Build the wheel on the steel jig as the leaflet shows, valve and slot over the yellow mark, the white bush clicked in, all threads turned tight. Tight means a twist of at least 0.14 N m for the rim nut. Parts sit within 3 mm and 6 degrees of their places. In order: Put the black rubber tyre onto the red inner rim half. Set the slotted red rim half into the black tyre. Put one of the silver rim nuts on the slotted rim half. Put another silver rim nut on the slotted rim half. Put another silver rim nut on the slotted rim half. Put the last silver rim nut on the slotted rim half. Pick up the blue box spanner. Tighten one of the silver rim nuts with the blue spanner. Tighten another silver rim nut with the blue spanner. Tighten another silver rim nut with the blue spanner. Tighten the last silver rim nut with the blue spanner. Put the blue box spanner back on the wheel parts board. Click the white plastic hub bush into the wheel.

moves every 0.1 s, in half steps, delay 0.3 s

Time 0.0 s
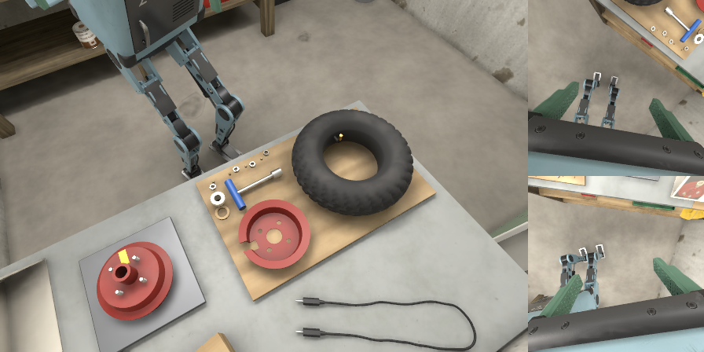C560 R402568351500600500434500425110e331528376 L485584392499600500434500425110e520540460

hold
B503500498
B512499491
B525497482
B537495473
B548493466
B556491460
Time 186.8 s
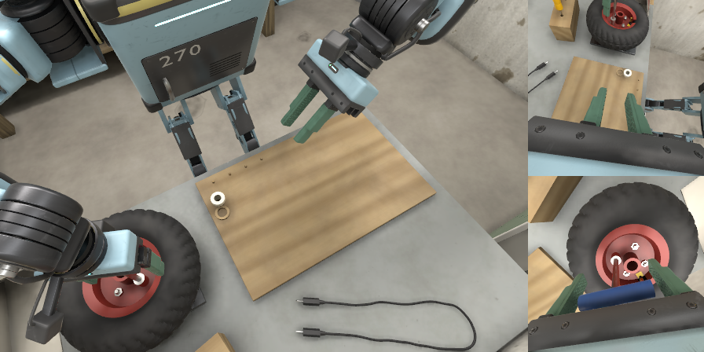C560 R440626274499600501405499468096e367581295 L507601325440573468452499588030e589580399

R500500500500382500500
R500500500500382500500
R500500500500384500500e500498500
R500500500498384500500
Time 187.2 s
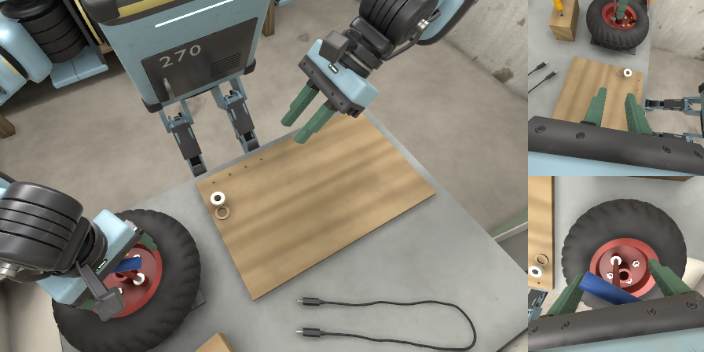C560 R440626274499600500462500407096e367581295 L507601325440573468452499588030e589580399

R500500500498384500500
R500500500500384500500
R500500500500384500500e500496500
R500500500500384500500
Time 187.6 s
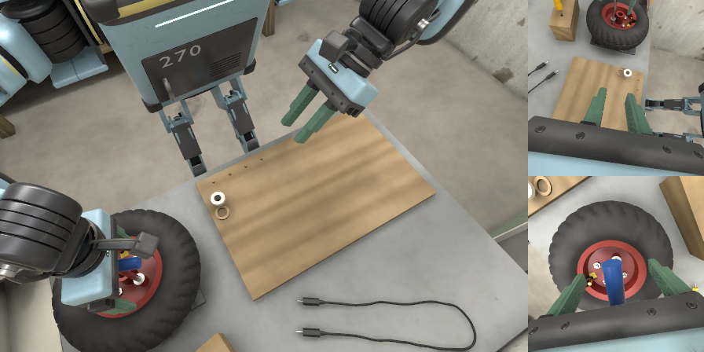C560 R440626274499600500546500411096e367582295 L507601324440573468452499588030e589580399

R500500500498382500500
R500500500498382500500
R500500500500384500500e500498500
R500500500500384500500
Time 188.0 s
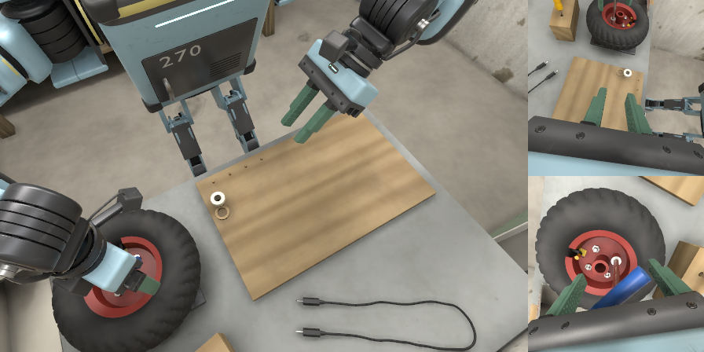C560 R440626274499600501597501478096e367582295 L507601324440573468452499588030e589580399

R500500500498384500500
R500500500498392500460
R500500500500432500460
R500500500500474500460
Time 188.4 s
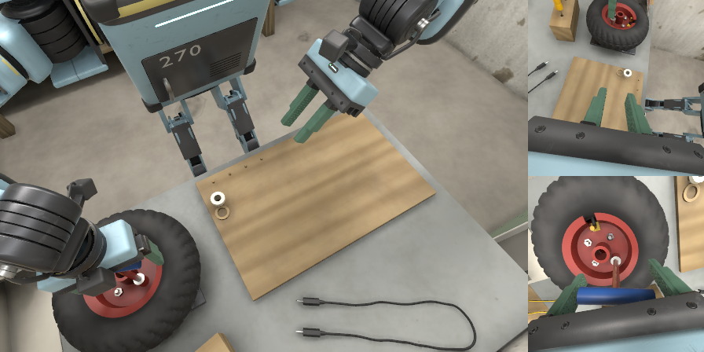C560 R440626274499600501580500560096e367582295 L507601324440573468452499588030e589580399

R500500500500496500460
R500500500500502500460
R500500500500502500460e500492500
R500500500500500500470
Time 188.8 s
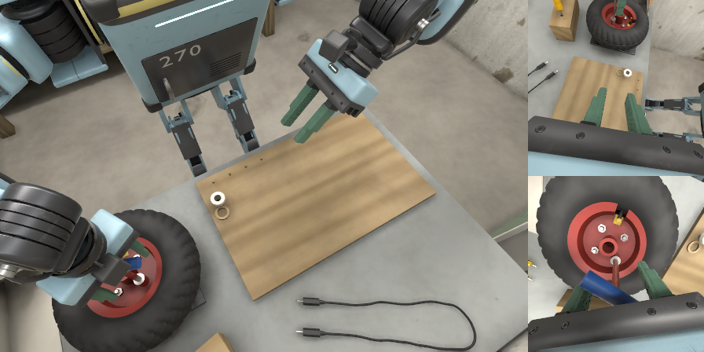C560 R440626274499600500549500587052e367583295 L507601324440573468452499588030e589580399

hold
R500500500500508500500
R500500500500548500500
R500500500500592500500
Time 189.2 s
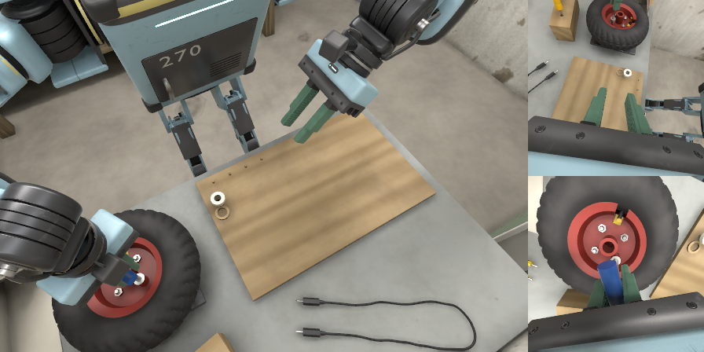C560 R440626274499600500549500587017e367582295 L507601324440573468452499588030e589580399

R500500500502612500500
R500500500502616500500e500494500
R500500502500616500500
R500500502500616500500
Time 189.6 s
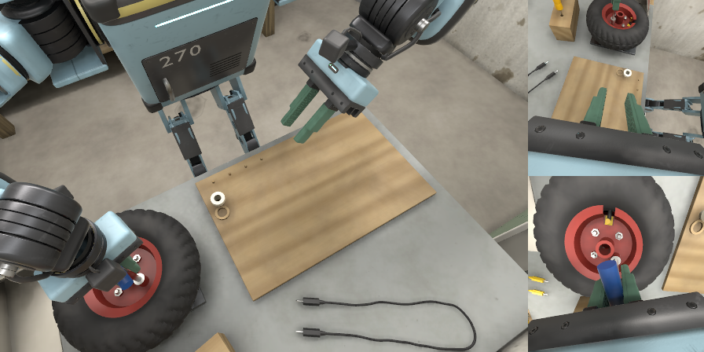C560 R440626274500600500582500557017e367582295 L507601324440573468452499588030e589580399

R500500500502616500500
R500500500502616500500e504496498
R500500500502618500500
R500500502500618500500
